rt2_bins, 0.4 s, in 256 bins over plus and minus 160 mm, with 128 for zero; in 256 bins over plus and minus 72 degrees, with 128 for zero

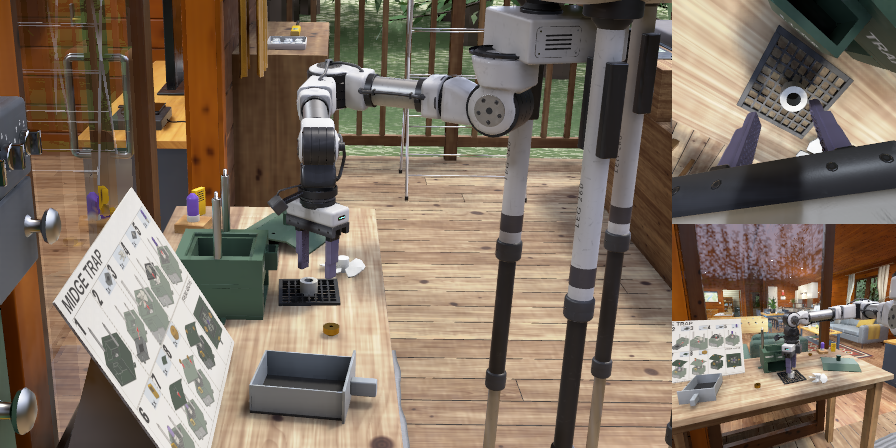R 628 107 855, 1 0 -100, 55 -84 0, 55. Base. Camera 1023 1637 1504, -25 -91 -34, -96 27 1

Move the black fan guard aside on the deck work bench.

0 136 122 125 128 128 127 126 128 128 128
